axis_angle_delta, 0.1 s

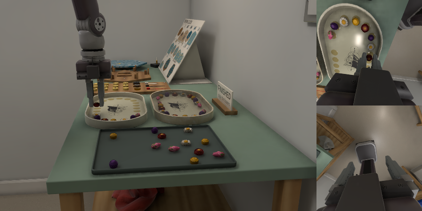R 333 -106 234, 0 0 -100, 0 -100 0, 94. L 137 530 48, 1 0 -100, -84 -54 -1, 19. Base. Camera 708 -193 304, -43 86 -28, 89 45 -1

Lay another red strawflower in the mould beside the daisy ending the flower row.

right position: 0.0 0.0 0.0
left position: -0.4 0.4 -0.4; rotation: 0.81 0.58 0.05 0.4; gripper: 1.8
base: 0.0 0.0 0.0
